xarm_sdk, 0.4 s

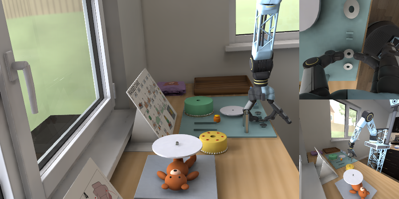R 526 15 797, -4 -2 -100, -93 -36 4, 24, tips 0 -25 157, 30 108 170, 0 22 159, -30 113 167. Camera 235 1447 1398, 51 -81 -31, -86 -51 -9
arm.set_servo_cartesian([526.2, 14.6, 797.2, 177.6, -0.1, -69.1])
arm.set_gripper_position(134)
arm.move_thumb(0.0, -25.5, 157.1)
arm.move_index(30.3, 108.3, 170.0)
arm.move_middle(0.0, 21.8, 159.0)
arm.move_ring(-30.3, 112.7, 166.9)

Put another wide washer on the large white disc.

arm.set_servo_cartesian([526.3, 14.8, 806.2, 177.6, -0.1, -69.1])
arm.set_gripper_position(44)
arm.move_thumb(0.0, -22.4, 157.1)
arm.move_index(30.3, 111.8, 167.3)
arm.move_middle(0.0, 18.4, 157.8)
arm.move_ring(-30.3, 107.8, 170.5)
